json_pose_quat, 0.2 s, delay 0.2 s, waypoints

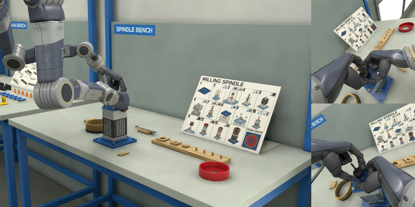R 509 -3 1026, 29 82 -50, 94 -34 0, 20, tips 16 22 124, 15 71 125, 7 44 74, -10 41 66, -22 40 59. L 511 0 1055, -8 -15 -98, -87 50 -1, 29, tips 10 -24 124, 24 -65 124, 5 -71 126, -10 -43 56, -22 -42 50. Base. Camera -478 -1222 1382, 70 68 -22, 70 -71 1
{"right": {"position": [0.509, -0.003, 1.026], "rotation": [0.289, -0.709, -0.497, -0.408], "gripper": 0.020, "thumb": [0.016, 0.022, 0.124], "index": [0.015, 0.071, 0.125], "middle": [0.007, 0.044, 0.074], "ring": [-0.010, 0.041, 0.066], "little": [-0.022, 0.040, 0.059]}, "left": {"position": [0.511, 0.000, 1.055], "rotation": [0.073, 0.498, -0.863, 0.047], "gripper": 0.029, "thumb": [0.010, -0.024, 0.124], "index": [0.024, -0.065, 0.124], "middle": [0.005, -0.071, 0.126], "ring": [-0.010, -0.043, 0.056], "little": [-0.022, -0.042, 0.050]}, "base": [0.000, 0.000, 0.000]}

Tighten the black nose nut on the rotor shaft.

{"right": {"position": [0.509, -0.004, 1.026], "rotation": [0.288, -0.709, -0.499, -0.407], "gripper": 0.021, "middle": [0.007, 0.043, 0.074], "ring": [-0.010, 0.040, 0.066], "little": [-0.021, 0.039, 0.060]}, "left": {"position": [0.512, 0.001, 1.055], "rotation": [0.073, 0.502, -0.861, 0.045], "gripper": 0.040, "thumb": [0.015, -0.019, 0.124], "index": [0.023, -0.075, 0.124], "middle": [0.006, -0.074, 0.125], "ring": [-0.010, -0.040, 0.063], "little": [-0.022, -0.040, 0.056]}}
